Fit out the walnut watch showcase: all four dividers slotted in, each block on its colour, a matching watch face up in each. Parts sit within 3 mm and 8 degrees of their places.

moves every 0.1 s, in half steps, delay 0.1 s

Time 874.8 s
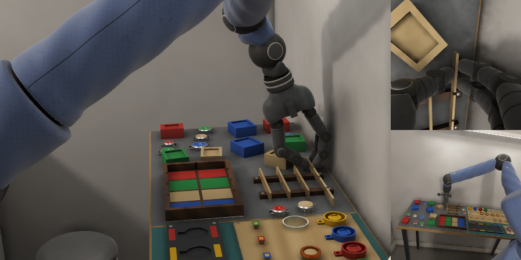C518 R557629584534594502594466506002t500487677i515511678m485511678e525498485

Rt500512494i500493496m500493496
Rt500519491i500489494m500489494
Rt500519490i500487494m500487494
hold
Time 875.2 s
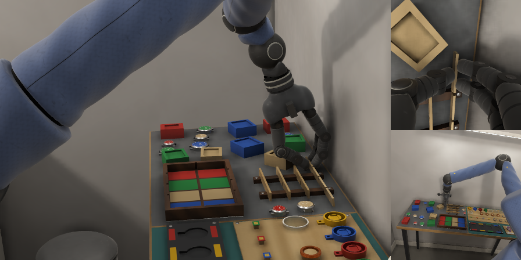C518 R557629584534594502594466506000t500488676i515510677m485510677e525498485

Rt500518491
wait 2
R494484499
R487466498
R481438495502508502500
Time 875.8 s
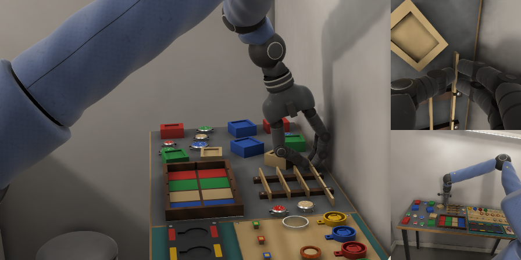C518 R556627584534594502594466506000t500489676i515510677m485510677e524496484

R476422490507520503500e484468476
R464440478514544508500e495480468
R453466465518566511500
R450486460520576513500
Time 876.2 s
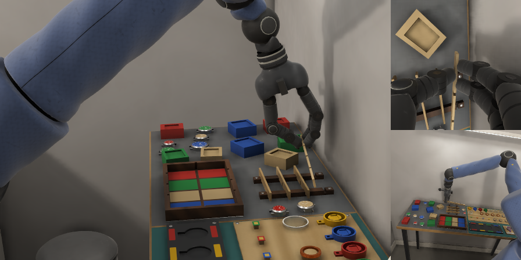C518 R551615581532595502594469487000t500489676i515510677m485510677e522491478

R450492458519578515500
R448494458517580515500e521518460
R448496460517580513500e518518464
R446498461514580512500e520520464
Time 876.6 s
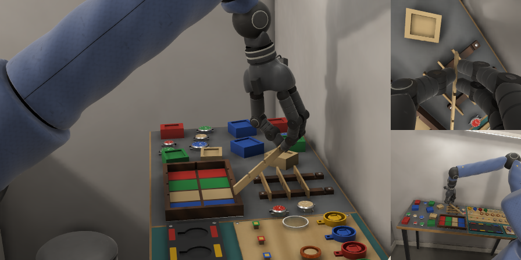C518 R539613571522597501567485428000t500489676i515510677m485510677e527495466

R448498458512582512500e520524464
R448498460511580514500e518524464
R448500460509580515500e504504467
R448498458506582513500e495490468
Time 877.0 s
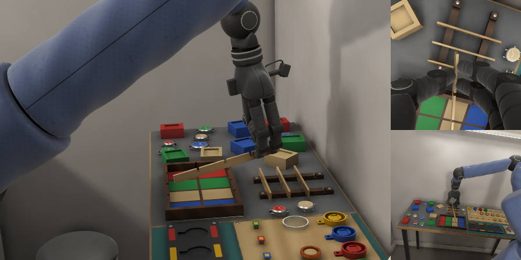C518 R529613563515599500521497402000t500489676i515510677m485510677e530497459

R446496459504582511500e504502465
R448498458502580512500e514518463
R450500460502580512500e516524463
R448500460500582512500e516524463
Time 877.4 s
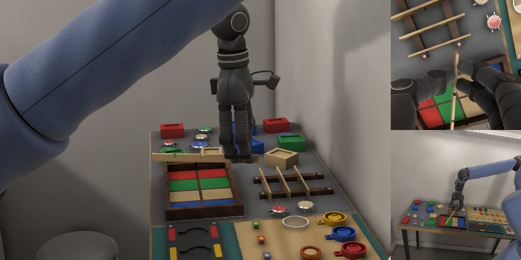C518 R518613554506600499461501408000t500489676i515510677m485510677e530497452

R446500461498582513500e516524463
R448500460496582511500e516526465
R450502460494580511500e516528465
R453506462494574511500e515528467
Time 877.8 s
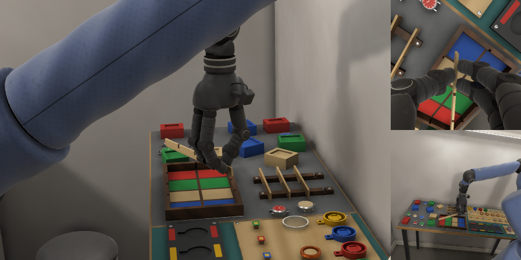C518 R507613545497600498414497448000t500489676i515510677m485510677e532501444

R458512467493564509500e513528471
R472522480495540505500
R487530494496516503500
R496520501498504502500
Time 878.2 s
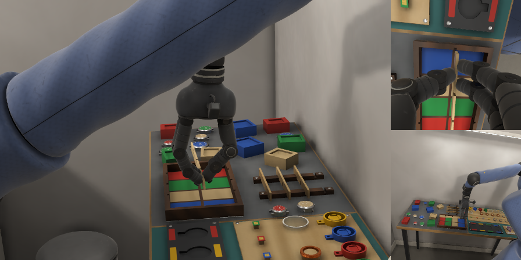C518 R498616538491600497401490491000t500489676i515510677m485510677e535506438

hold
hold
hold
R498498500
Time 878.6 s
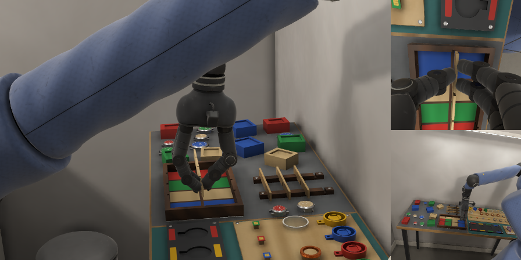C518 R498619538490599496401489493000t500489676i515510677m485510677e536508439

R500504500500502500500
R502508502
R502508502498502502500
R500506502498502502500
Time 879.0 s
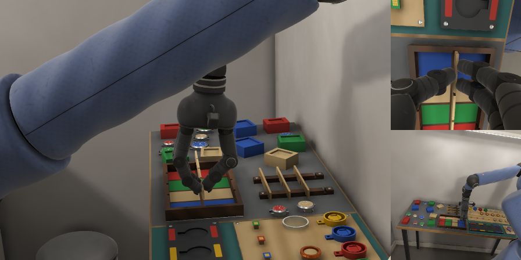C518 R499621538489599496401489494000t500489676i515510677m485510677e536509439

R498504500496502501500
R496500501496498499500
R496500501498492498500
R496500501500492500500
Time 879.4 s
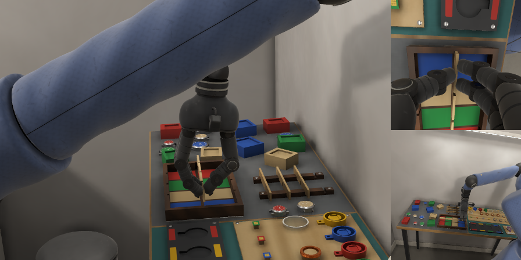C518 R499622538488599494401488495000t500489676i515510677m485510677e537509441

R496504503502498502500
R497504505504502499500
R498502502502502500500
R498498500
